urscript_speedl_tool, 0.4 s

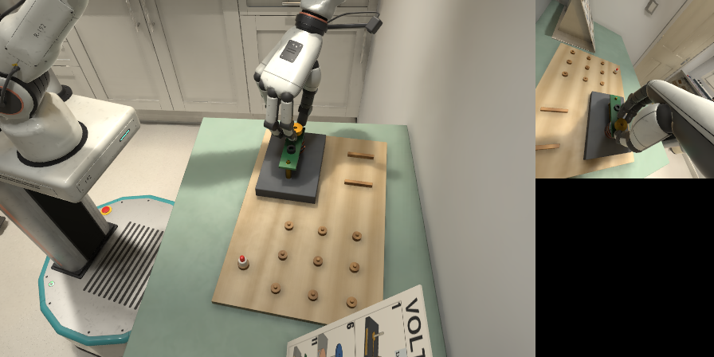R 30 558 614, 1 100 -2, -65 -1 -76, 27, tips 21 42 177, 34 91 179, 9 90 178, -14 61 79, -32 60 72. Camera 670, -4 77 64, 100 5 0

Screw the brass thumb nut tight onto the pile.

speedl(in_tool([-0.001, 0.000, -0.005, 0.00, -0.01, -1.73]), a=5)
rq_move(199)
set_thumb([0.000, 0.000, 0.000])
set_index([0.000, 0.003, 0.000])
set_middle([0.000, 0.003, 0.000])
set_ring([0.000, -0.002, 0.003])
set_little([-0.001, -0.001, 0.002])
